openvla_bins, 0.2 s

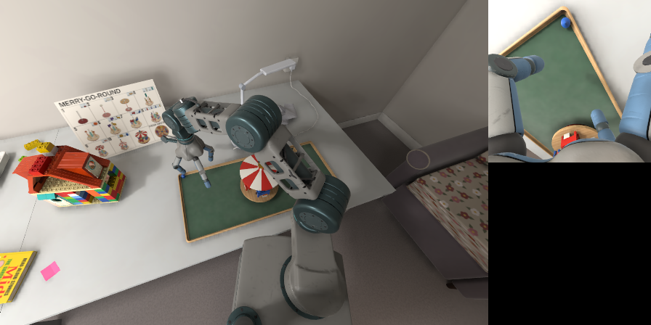R -201 9 791, 1 58 81, 86 -43 29, 103, tips 0 -59 158, 124 0 138, 0 64 158, -124 0 138. Base. Head 8 55. Camera 1523, 0 -57 -82

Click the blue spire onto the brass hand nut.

93 135 147 128 122 119 133 128 134 128 128 128 128 128 123 128 128 128 128 128 128 128 128 128
